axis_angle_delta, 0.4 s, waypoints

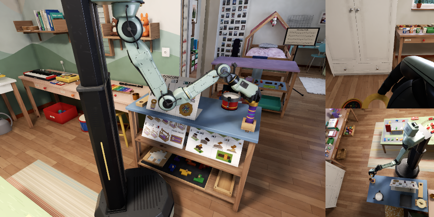R 749 -43 233, 48 31 -82, 56 -83 2, 33, tips 20 20 149, 20 91 150, 8 54 76, -14 51 67. Base. Camera 109 -903 665, 12 88 -46, 99 -15 -2

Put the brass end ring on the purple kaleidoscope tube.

position: 3.1 2.6 -0.4; rotation: -0.81 -0.59 0.01 4.6; gripper: 1.8; thumb: 0.1 1.7 -0.2; index: 0.2 -1.5 -0.3; middle: 0.0 -0.1 0.0; ring: 0.0 -0.1 0.1
base: 0.0 0.0 0.0
